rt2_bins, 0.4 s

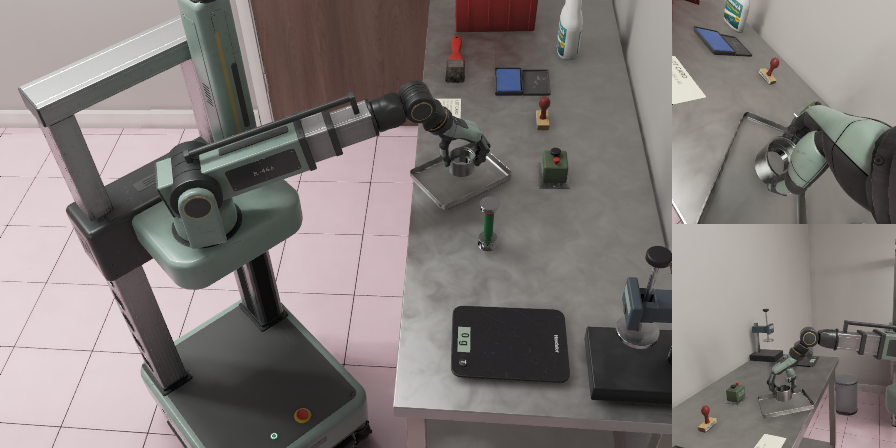R 294 561 64, -1 0 -100, 40 92 -1, 56, tips 14 12 124, 21 83 125, 4 82 126, -12 76 122. Camera 1296 -431 1284, -60 37 -71, 61 79 -10

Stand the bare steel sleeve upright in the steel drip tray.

0 128 128 125 128 128 128 146 129 128 128 128 128 128 128 128 128 128 128 128
